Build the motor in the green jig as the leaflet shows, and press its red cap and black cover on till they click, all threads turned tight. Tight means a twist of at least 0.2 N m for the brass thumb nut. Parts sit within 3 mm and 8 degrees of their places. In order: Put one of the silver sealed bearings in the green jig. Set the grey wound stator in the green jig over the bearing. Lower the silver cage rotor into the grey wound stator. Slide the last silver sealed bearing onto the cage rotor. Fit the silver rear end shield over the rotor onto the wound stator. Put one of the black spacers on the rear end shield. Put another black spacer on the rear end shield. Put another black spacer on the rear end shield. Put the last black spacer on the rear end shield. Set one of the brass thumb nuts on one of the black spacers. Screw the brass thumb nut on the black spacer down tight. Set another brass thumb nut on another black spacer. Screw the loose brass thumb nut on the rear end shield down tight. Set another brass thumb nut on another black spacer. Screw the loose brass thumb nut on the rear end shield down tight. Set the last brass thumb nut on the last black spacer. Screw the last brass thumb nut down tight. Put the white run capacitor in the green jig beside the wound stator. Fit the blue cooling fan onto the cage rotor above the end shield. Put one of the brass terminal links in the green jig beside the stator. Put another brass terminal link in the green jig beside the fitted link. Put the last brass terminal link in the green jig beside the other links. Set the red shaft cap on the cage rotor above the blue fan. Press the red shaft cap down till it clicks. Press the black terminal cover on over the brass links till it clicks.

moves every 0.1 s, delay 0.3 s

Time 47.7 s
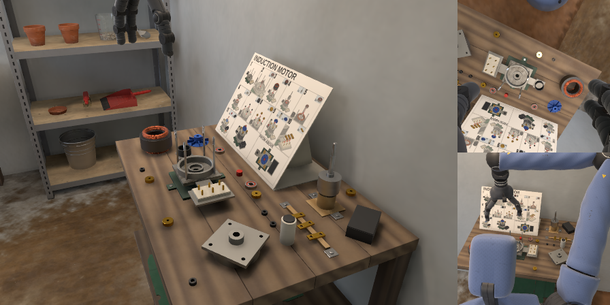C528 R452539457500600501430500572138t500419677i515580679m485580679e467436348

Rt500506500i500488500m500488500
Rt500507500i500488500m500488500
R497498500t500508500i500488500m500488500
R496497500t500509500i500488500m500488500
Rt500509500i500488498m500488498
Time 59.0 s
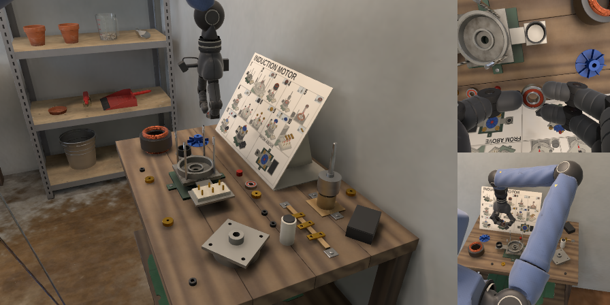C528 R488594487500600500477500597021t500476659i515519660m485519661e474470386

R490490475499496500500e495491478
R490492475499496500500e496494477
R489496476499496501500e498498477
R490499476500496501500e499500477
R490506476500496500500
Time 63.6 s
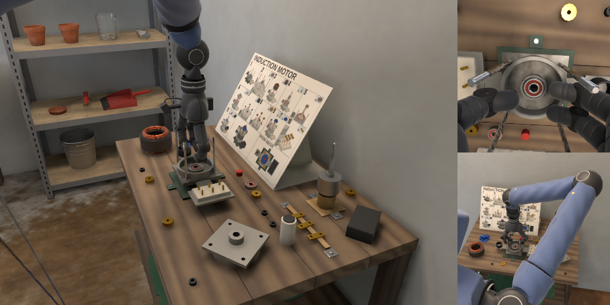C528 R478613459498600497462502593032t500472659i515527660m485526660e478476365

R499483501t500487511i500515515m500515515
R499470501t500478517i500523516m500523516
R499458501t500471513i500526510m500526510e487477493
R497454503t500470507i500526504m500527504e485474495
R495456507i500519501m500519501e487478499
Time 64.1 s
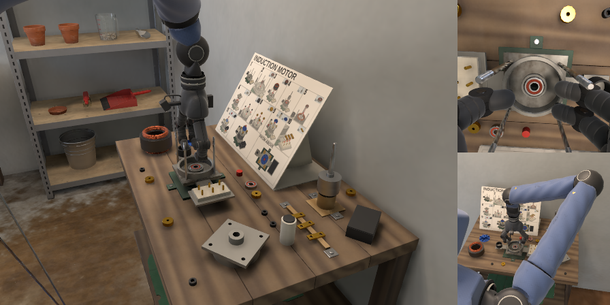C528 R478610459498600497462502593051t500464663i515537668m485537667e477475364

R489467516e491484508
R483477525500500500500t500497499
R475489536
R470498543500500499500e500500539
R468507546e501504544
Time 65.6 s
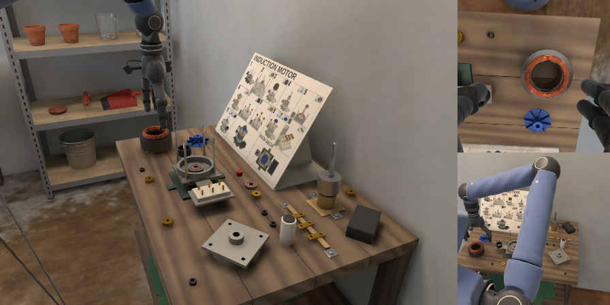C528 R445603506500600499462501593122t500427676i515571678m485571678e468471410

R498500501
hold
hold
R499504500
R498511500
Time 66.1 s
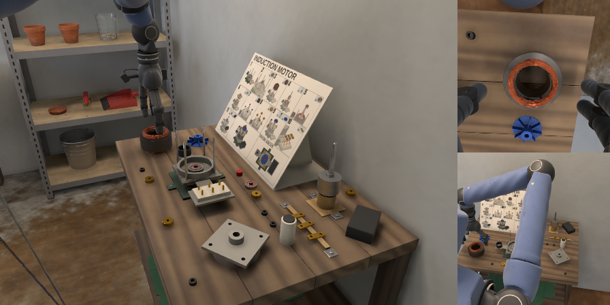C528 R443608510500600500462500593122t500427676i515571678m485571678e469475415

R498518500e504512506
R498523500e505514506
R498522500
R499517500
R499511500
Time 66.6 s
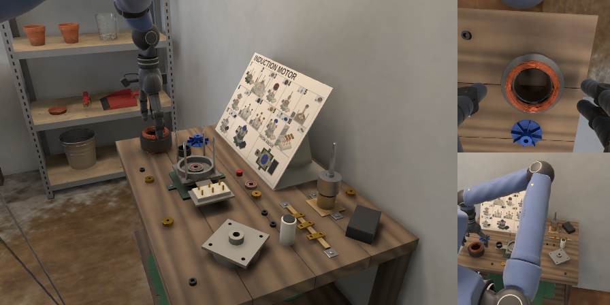C528 R442613510500600500462500593122t500427676i515571678m485571678e470478417

R498506500
R498502500
hold
R499499501
hold
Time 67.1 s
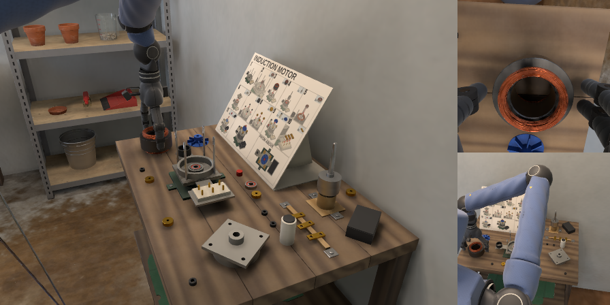C528 R442622509500600500462500593122t500427676i515571678m485571678e472484419

Rt500507500i500497500m500496500
Rt500515500i500489500m500488500
Rt500513500i500489500
Ri500489500m500488500
Rt500494500i500489500m500488500
Rt500491500i500489500m500488500
Ri500488498m500501500
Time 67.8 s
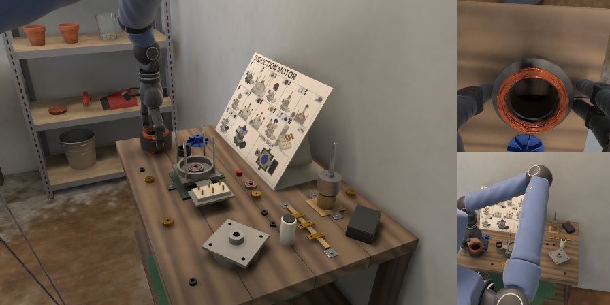C528 R442622509500600500462500593101t500439676i515563678m485562678e472484419

Rt500511501i500494500m500493500
Rt500527500i500486499m500484499
Rt500536497i500478498m500475497
Ri500477497m500475497
Rt500533495i500472496m500470496
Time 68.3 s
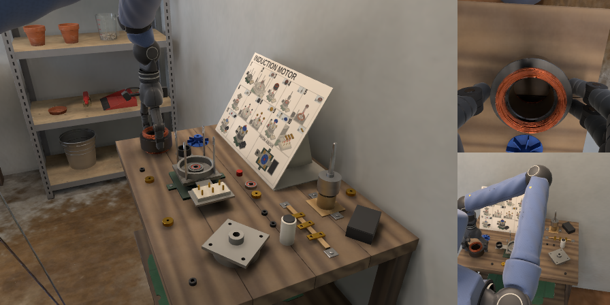C528 R442622510500600500462500593098t500434677i515553678m485555678e472484419

hold
hold
R499492500
R500484500
R500470499e494481492
R501457497e492472487
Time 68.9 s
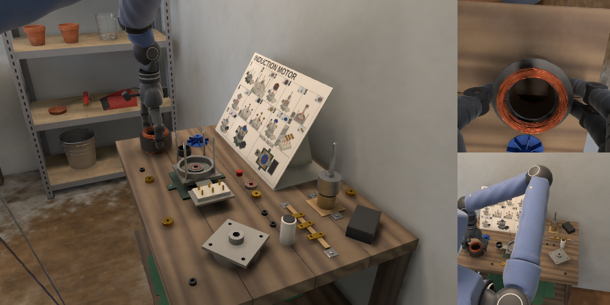C528 R442622510500600501462499593090t500441677i515553678m485554678e472484419

R503444493i500474496m500472496e492470480
R507442489e492470475
R512448484e493472471
R516454478e494475467
R520460473e496479463
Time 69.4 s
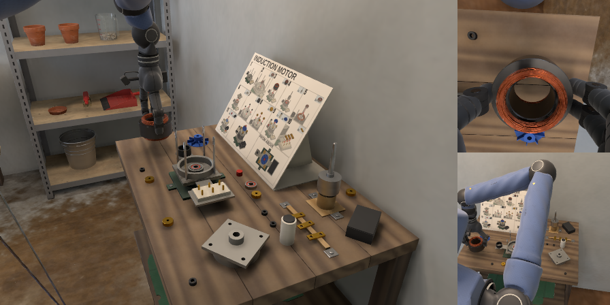C528 R443606508500600500462500593090t500440677i515552678m485554678e470474412

R522465468e497483460
R524472464e497486459
R526478462e498490459
R527484461e500495459
R527490461e501499461
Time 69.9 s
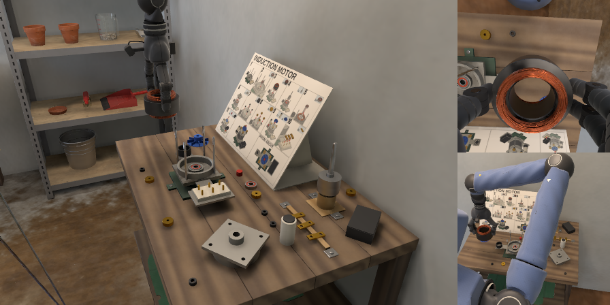C528 R453585494500600501462499593090t500440677i515552678m485554678e467461392

R527495461499500500500e501501463
R526498462e500502465
R522500468e501504471
R516501475e501505478
R509501484e501504487
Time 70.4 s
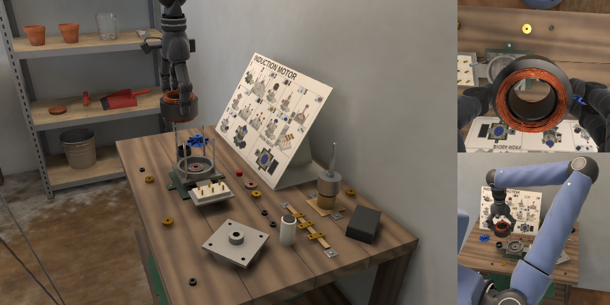C528 R469580472499600501462499592090t500440677i515552678m485554678e468459368

R504500492e501503494
R501497498e501501498
Re500500500
R499494501500500500500e499499500
Re499500500
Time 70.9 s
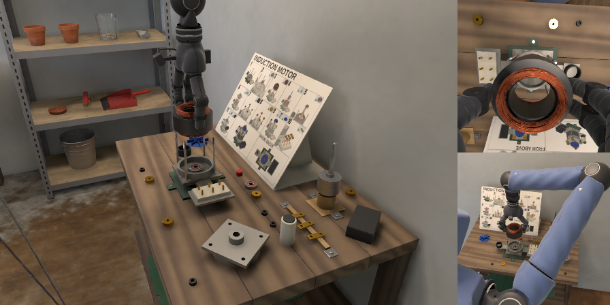C528 R478584460499600500462500593090t500440677i515552678m485554678e469461357

hold
R498494500
R498496501
R498498501500500500500
R498499501
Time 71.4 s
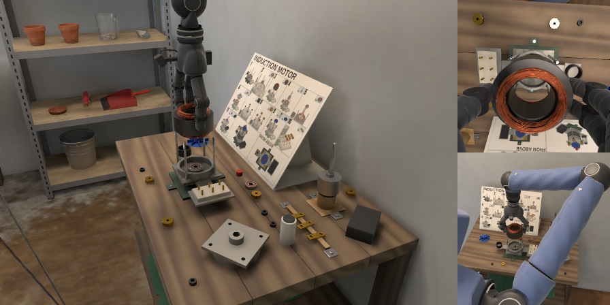C528 R478584460499600500462500592090t500440677i515552678m485554678e469461357

R498499501
R498499501e502503501
R498499500e502503501
R498499500e502503500
R499499501e502503500
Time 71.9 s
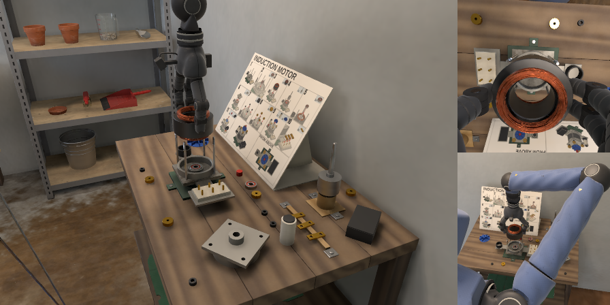C528 R478586460499600500462499593090t500440677i515552678m485554678e470463357

R499499501e502503501
R498499501e501502501
R498497501e501502500
Re500501499
Re500500499
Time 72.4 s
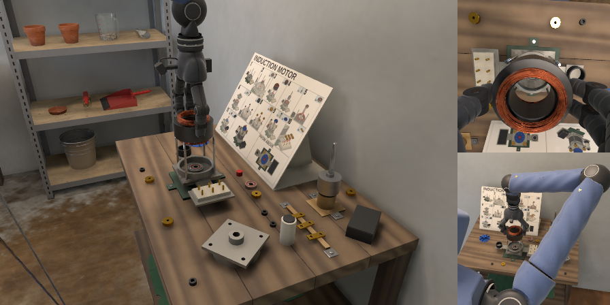C528 R478589460499600500462499593090t500440677i515552678m485554678e471464357

Re500499499
hold
hold
R499500500e501503501
R498506500e504507502
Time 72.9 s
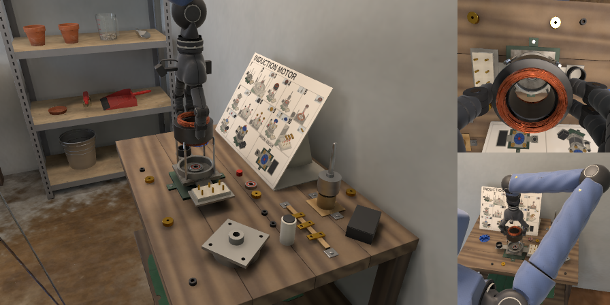C528 R478590460499600500462499593090t500440677i515552678m485554678e471465358

R498514501e507512503
R499520501e509515505
R499521500e508515506
R498518500e507513504
R497514500e506512503
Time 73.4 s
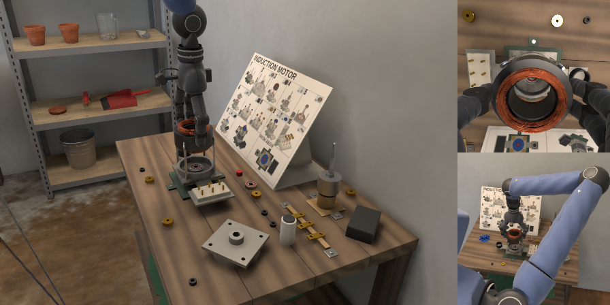C528 R478596460499600500462499592090t500440677i515552678m485554678e473467359

R498510501e505510502
R499507501e504508502
R499505500e503506502
R498501500e502504501
R498497500e501503500
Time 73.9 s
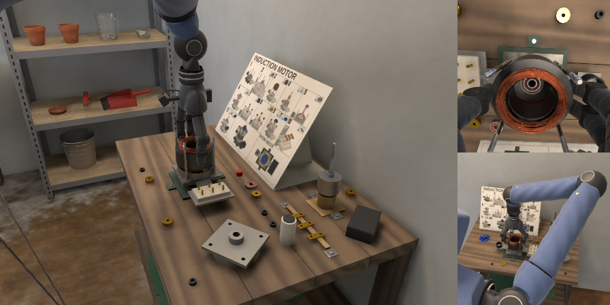C528 R478608460499600500462499593090t500440677i515552678m485554678e477475361

Re500501500
Re500501500
R499496501e500501500
Re500500501
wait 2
R499499500t500525498i500480498m500479498
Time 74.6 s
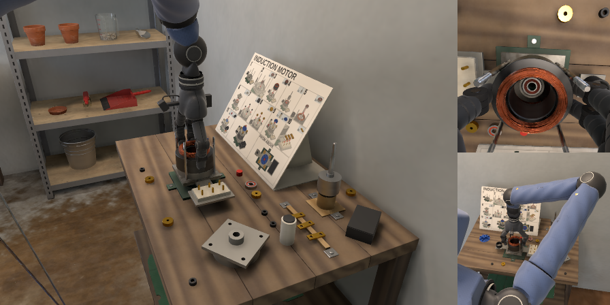C528 R477611460499600500462499593090t500440677i515552678m485554678e478477362

Rt500509500i500493500m500493500
Rt500499500i500501500m500501500
R499498501t500498500i500502500m500502500
R499495501t500497500i500503500m500503500
R499490501t500496500i500504500m500504500
R498483500t500489500i500513500m500511500e495490496
R498478500t500493500e493487495
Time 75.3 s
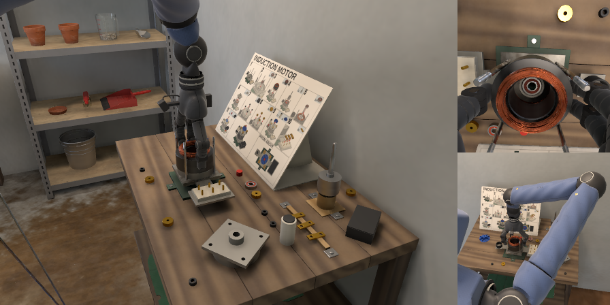C528 R478610460499600500462499593095t500437677i515555678m485556678e478477362

R498480501t500498500i500508500e495491494
R499486501e497496497
Re499498498
R499498501
hold
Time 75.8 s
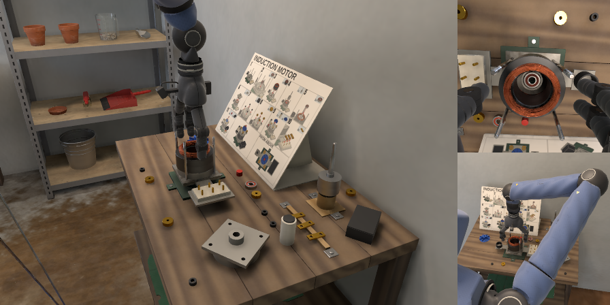C528 R477602460499600501462499593114t500430677i515567678m485567678e475471360

hold
R499491501t500509500i500492500m500492500
R499481501t500513500i500489500m500489500
R500467500500501500500i500489500m500489500
R502456498500503500500t500506500i500488500m500489500e486479489
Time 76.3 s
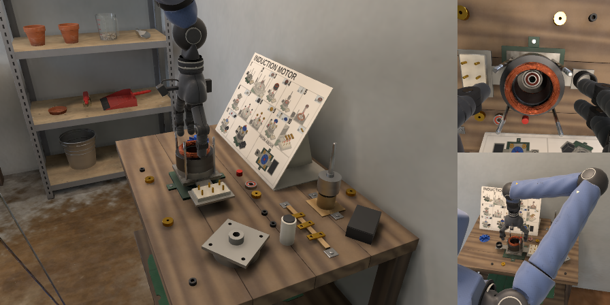C528 R478601460499600500462499593113t500431677i515567678m485567678e474470360

R511454494500510500500t500503500i500488499m500488499e486480487
R522457490499518501500t500504500i500488495m500488495e489486485
R532467485499524503500t500506500i500488488m500488489e495496485
R539477482499528504500t500509497i500487483m500487483e500504486
R544485480499530506500t500511490i500489487m500489487e504510486
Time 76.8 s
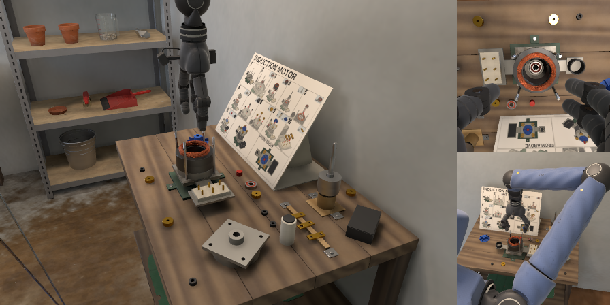C528 R481580458499600501473499596082t500444677i515548678m485549678e468461355

R545490479500530508500t500512486i500497494m500496493e507515487
R546495478502528510500t500512485i500497498m500497498e510521486
R546499478504527512500t500510491i500497500m500497500e512526484
R547503477506526514500t500506499i500498499m500498499
R548506477509524515500t500502505i500493498m500493498
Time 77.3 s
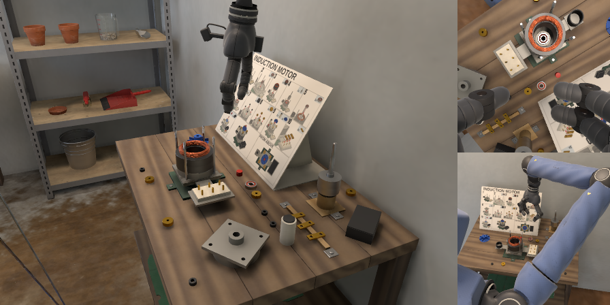C528 R505571447487599504527499596049t500460665i515533660m485532660e468463346

R548508477512521516500t500496502i500499500m500499500
R546510478515519517500t500499497
R544513479518517518500t500501496
R542514480520515518500
R540516482522513517500t500504499i500499500m500499500
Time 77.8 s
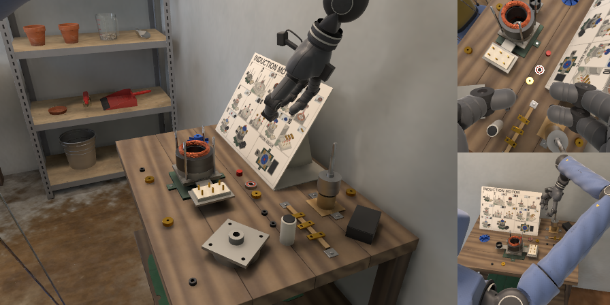C528 R532574435465588531567500575039t500466662i515528659m485528659e475481336

R538518484524511516500t500502499i500501500m500501500e513553501
R535521486525509516500
R531521490525507515500m500501500
R524522495522505512500
R515521499518504509500
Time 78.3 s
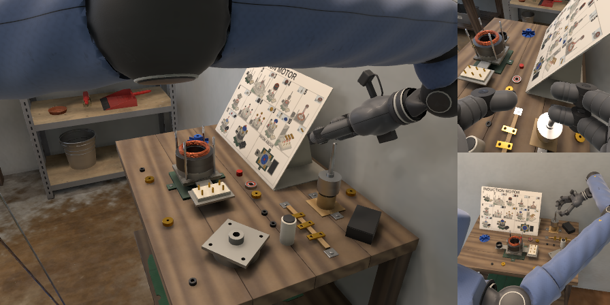C528 R555582425452553570583501556037t500469658i515529660m485529660e483508331

R505517504512502506500
R499512506507501503500
R497504506
hold
hold
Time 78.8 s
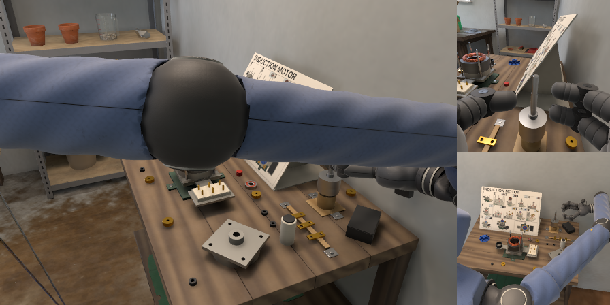C528 R566593423450519585586501550038t500469658i515530660m485530660e488534338

hold
hold
hold
R497498503
hold
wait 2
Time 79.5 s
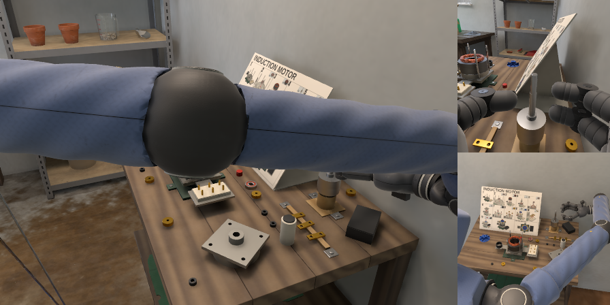C528 R566594423451517585587500550038t500469658i515530660m485530660e488537339

R495499506t500505500i500495500m500495500
R492499513
R490500518i500495500m500495500
R488501519t500502500i500495500m500495500
R490500514t500502500i500495500m500495500
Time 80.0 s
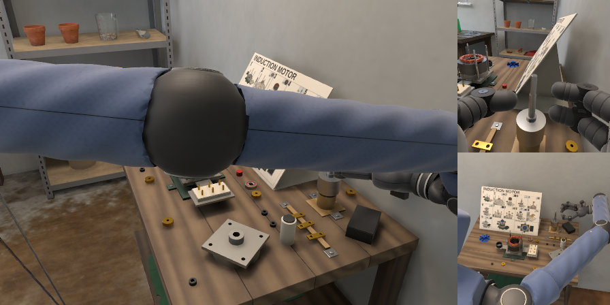C528 R565594425451517585587500550036t500470658i515529660m485529660e488537339

R494499508i500495500m500495500
R496499505t500503500i500495500m500495500
Rt500504500i500495500m500495500
Ri500495500m500495500
Rt500504500i500495500m500495500
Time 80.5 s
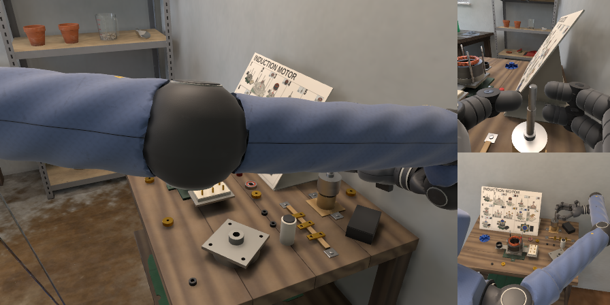C528 R561594432451517585587500550023t500475658i515521660m485521660e488540339

Rt500504500i500495500m500495500
Rt500504500i500495500m500495500
Rt500504500i500495500m500495500
Rt500504500i500501500m500495500
Rt500503498i500498498m500498498
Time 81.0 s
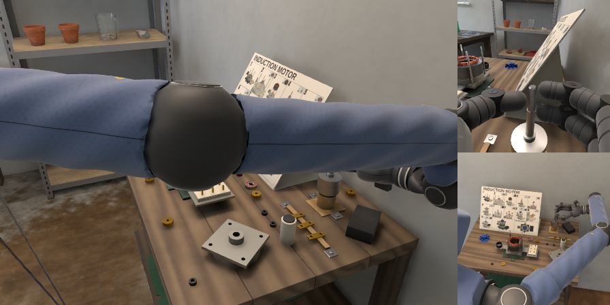C528 R561595433451517585587500550010t500481658i515514660m485513660e488540339

Rt500509494i500492495m500493495
Rt500515490i500486493m500488492
Rt500516490i500486493m500486492
Rt500516490i500486492m500485491
Rm500484491
R497499500i500485492
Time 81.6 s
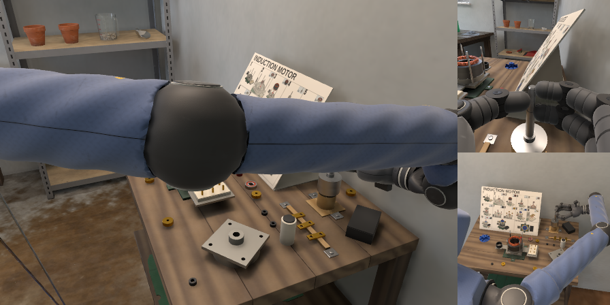C528 R561595433451517585587500550003t500485657i515510659m485510660e488540339

hold
hold
hold
R497492501
R497483501
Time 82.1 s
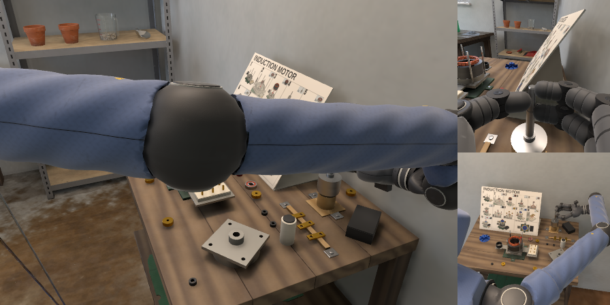C528 R561595433451517585587500550002t500485657i515510659m485510660e488540338

R498470501
R496460501
R488462505500501500500
R481469508
R479476508
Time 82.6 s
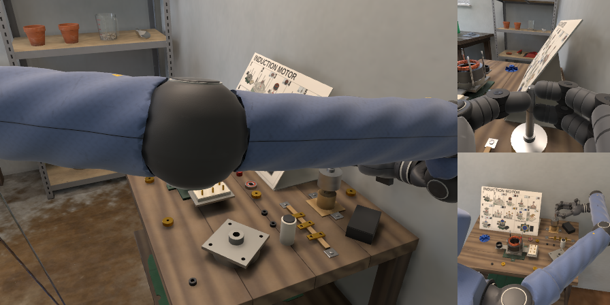C528 R561589432451517585587500550002t500485657i515510660m485510661e488538337

R478479509500500501500e493520481
R476483509500501501500e490528472
R475483509e487524473
R474482509500501500500e490518475
R465481514500501500500e485526473
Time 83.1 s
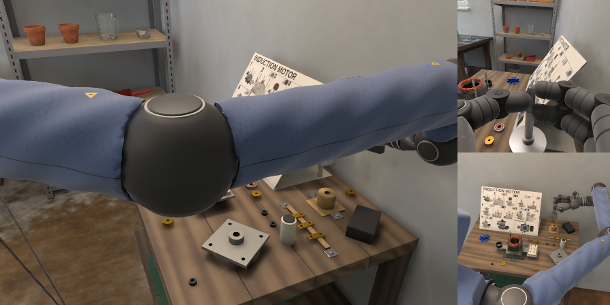C528 R553574435452517586587500549001t500485658i515509660m485509660e485543326

R456476517500502500500e482533471
R451476517500502500500e480534474
R450478517501502500500e482532479
R448481518501502500500e483530482
R447483519501502500500e484527485
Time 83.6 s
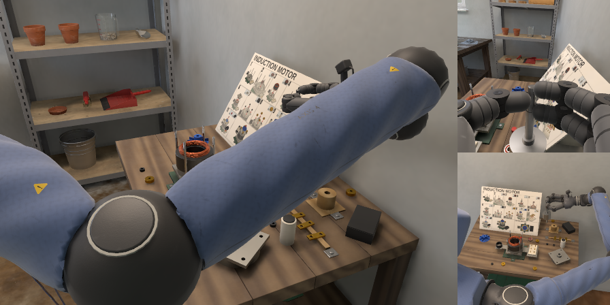C528 R537564441454518587589500546001t500485658i515509660m485509660e476559309

R448486519500502501500
R447488520500502501500e487528494
R446492520t500516490i500487492m500485489
R447497520501501500500
R451505518501502500500
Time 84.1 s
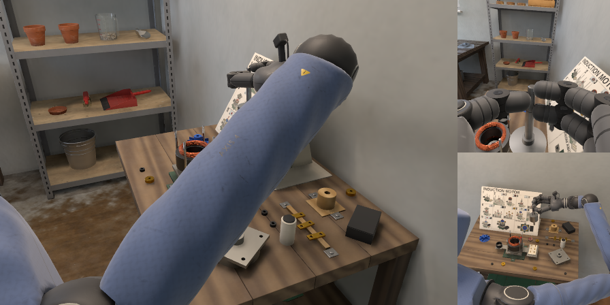C528 R509555450459519589591500542001t500485658i515509660m485509660e466574299

R455514516500502500500
R467524511
R480533506
R491536503e488513492
R497534502e490509493
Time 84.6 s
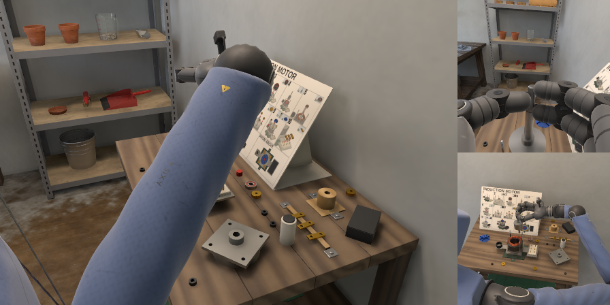C528 R483557460463518591593500538001t500485658i515509660m485509660e460588296

R499524501
R498514500
R498505500
hold
hold
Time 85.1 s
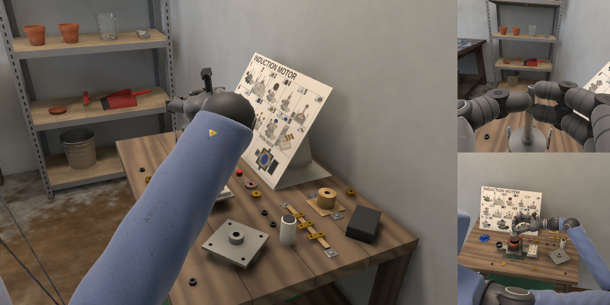C528 R478575461463518591592500538001t500485658i515509660m485509660e454595293

hold
hold
R500498500
hold
hold
hold
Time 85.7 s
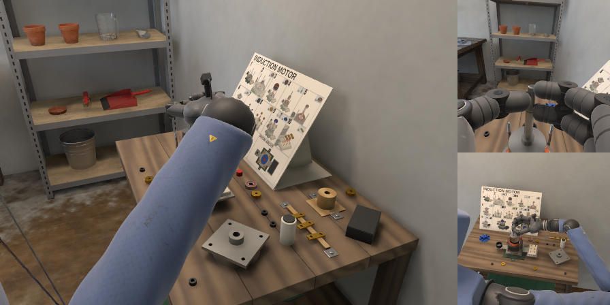C528 R478577461463518591592500538001t500485658i515509660m485509660e453596293

R499498500
R500500499501501500500
R501501498
R501502498501501499500
R500502499
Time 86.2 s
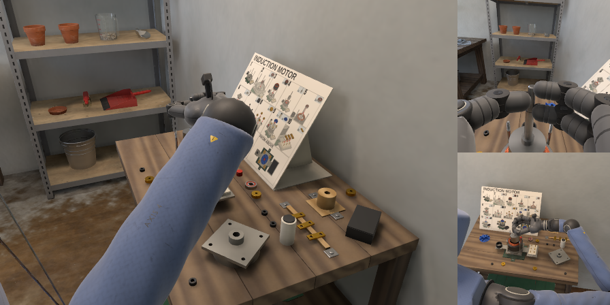C528 R478578461463518591593500538001t500485658i515509660m485509660e453595293

R499502500500500500500
R499503501
R499505501
R499507500
R499498500
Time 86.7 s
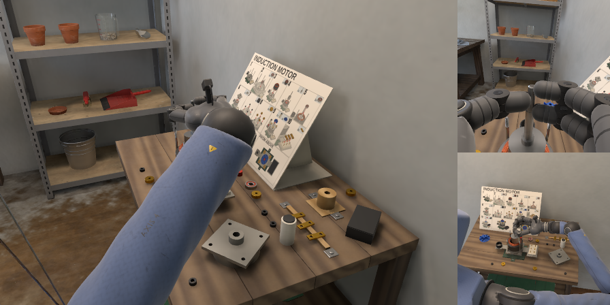C528 R479579460464516592593498537001t500485658i515509660m485509660e451597291

R499497499m500486491
hold
hold
hold
hold
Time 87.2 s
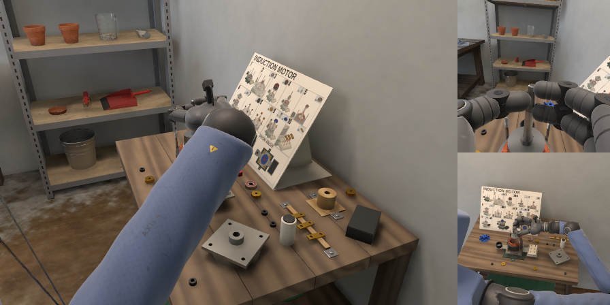C528 R479580460464516592593499537001t500485658i515509659m485509660e452597292

R500499502501500500500
R501500504501499501500
hold
R498499502500500500500
R497499500
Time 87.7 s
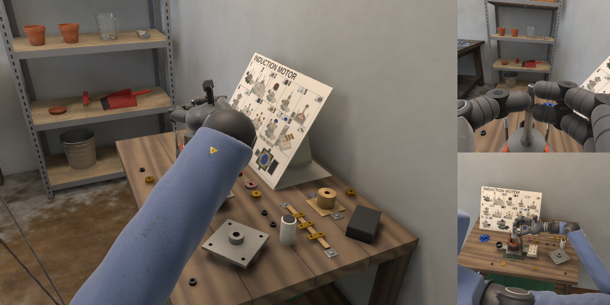C528 R479580461463515592593499537001t500485658i515509659m485509660e451598292

hold
R498499499
R499499498
hold
R500497500
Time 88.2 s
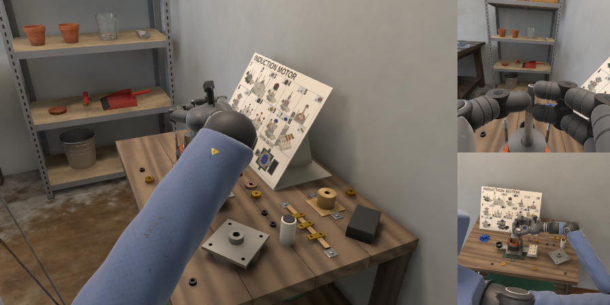C528 R479580461463514592593500537001t500485658i515509659m485509660e452598293

hold
R499497501
hold
R498497501
hold
hold
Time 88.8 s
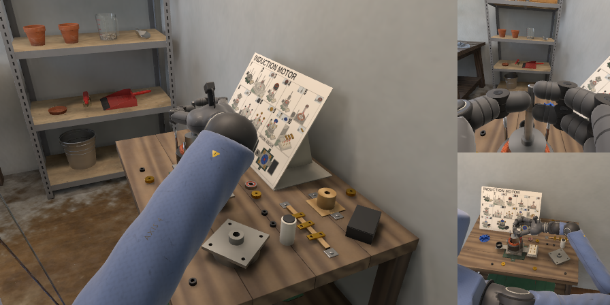C528 R480581461463514592593500537001t500485658i515509659m485509660e451599292

hold
R499499501
R499501501
R498503500
R498503500
R499502500
R499502501
